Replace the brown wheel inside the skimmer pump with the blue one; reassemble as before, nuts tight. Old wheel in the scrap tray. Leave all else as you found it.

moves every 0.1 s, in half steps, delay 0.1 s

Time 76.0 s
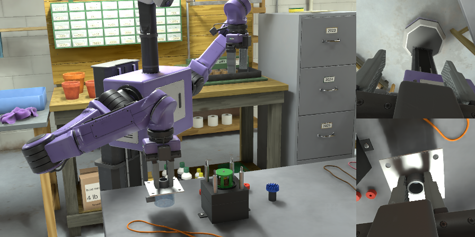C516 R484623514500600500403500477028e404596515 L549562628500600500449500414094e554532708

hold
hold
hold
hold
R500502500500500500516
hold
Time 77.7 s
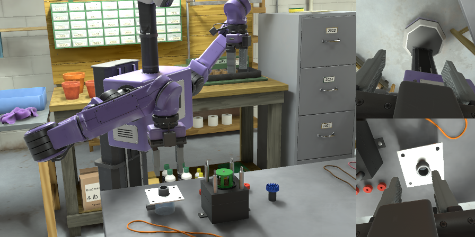C516 R489609513500600500403500477051e410583510 L549562628500600500449500414094e554532708

R630444482
R637470481500500497503
R634506481
R622536482
R586552487
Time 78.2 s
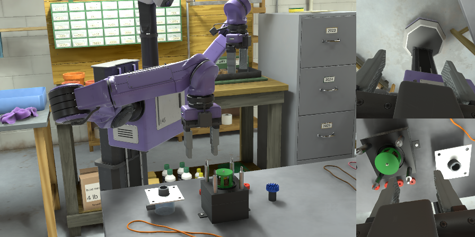C516 R510599510499600500403499477058e430558506 L549562628500600500449500414094e554532708

R552554490
R523540494
hold
hold
hold
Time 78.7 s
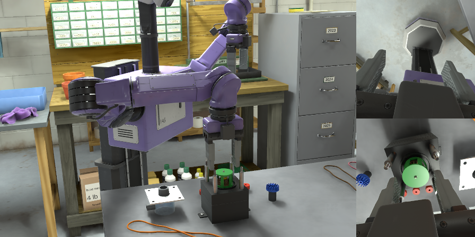C516 R524607508500600500403500477058e440556506 L549562628500600500449500414094e554532708

hold
hold
R500516500
R500530500
R499540501
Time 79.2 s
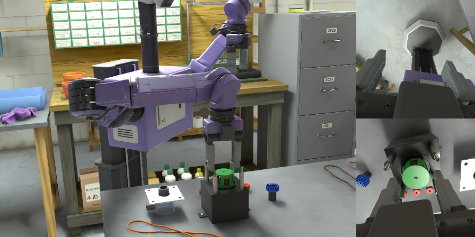C516 R524608508501600500403501477058e440556506 L549562628500600500449500414094e554532708

R500538500e503518494
R500526500
hold
hold
R499502501500500500483
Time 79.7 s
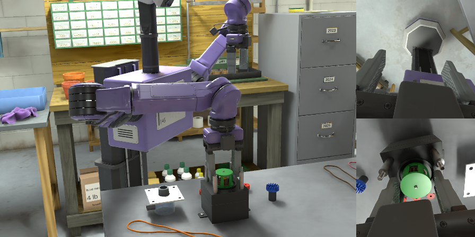C516 R524614508500600500403500477058e440559505 L549562628500600500449500414094e554532708

hold
R500500500
R500500500
R500498500500500500492
R500490500
R500478500
R500466500
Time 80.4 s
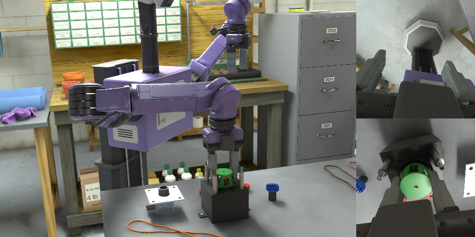C516 R524613508500600500403500477047e440559505 L549562628500600500449500414094e554532708

R500458500
R500452500
R500448500
R500460500
hold
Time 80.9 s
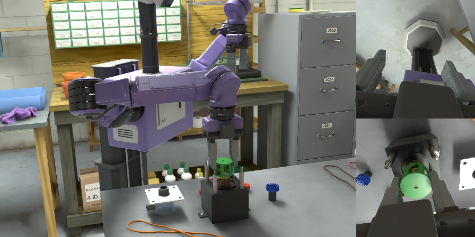C516 R524605508501600500403501477047e440556506 L549562628500600500449500414094e554532708

hold
hold
hold
R500486503
R503470508
R510450532e514476508
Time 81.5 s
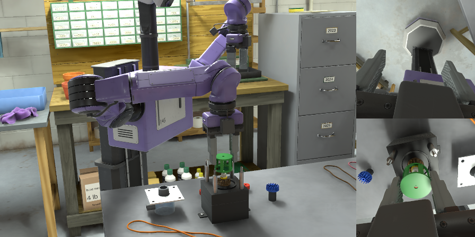C516 R524602509500600500403500477047e440554507 L549562628500600500449500414094e554532708

R517440559e526464514
R527454595e535460518
R533476620e545458520
R536508631e554464519
R536534634501498501500e561472518
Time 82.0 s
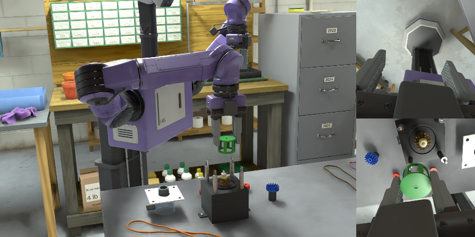C516 R528594523500600499403500477047e444548509 L549562628500600500449500414094e554532708

R536558628e565482517
R533576620e569492515
R530594609e569502512
R526608596e571514508
R520622579e566526504
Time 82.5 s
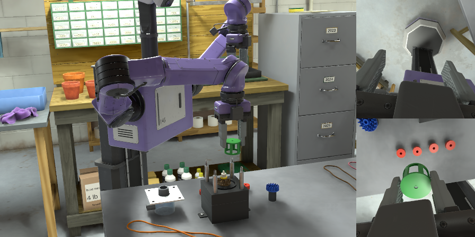C516 R535606546499600499403499477047e457544513 L549562628500600500449500414094e554532708

R516630561e564536501
R510626541e552544495
R507612524
R503584511
R501558504
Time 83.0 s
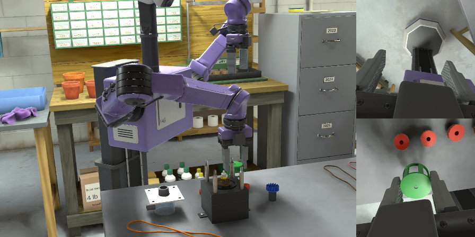C516 R537627555499600500403499477047e469550513 L550562628500600500449500414094e554532708

R499532501
hold
hold
hold
hold
R500502500500500500512
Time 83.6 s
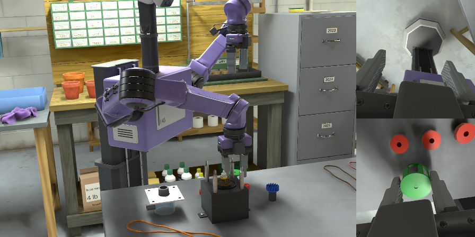C516 R537635556500600500403500477047e471552513 L549562628500600500449500414094e554532708

hold
hold
hold
R499488499
R500464497
R496434484500500500496e470478499
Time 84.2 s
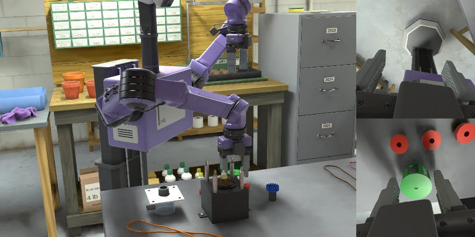C516 R537635556500600500403500477059e471552513 L549562628500600500449500414094e554532708

R490406462e450474493
R481390436500500500494e431478488
R475384414e418480486
R470386400500500500494e416486488
R468390390e419490491
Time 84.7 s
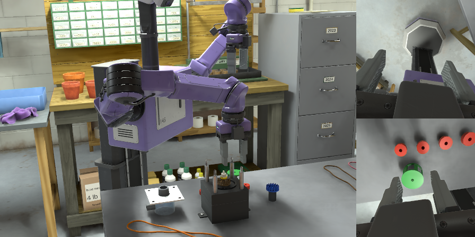C516 R535619549500600500403500477049e461548511 L549562628500600500449500414094e554532708

R467398383499500501493e425498491
R464406377e432504492
R462428370500500503493e439512490
R460454364e446520489
R464496377e456532485
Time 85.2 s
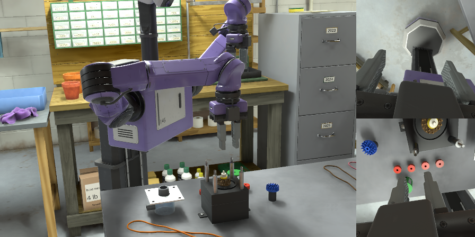C516 R529599527501600500403501477029e447548509 L549562628500600500449500414094e554532708

R471542404499500501500e467542482
R481568436
R490566465
R496546484497500500497
hold
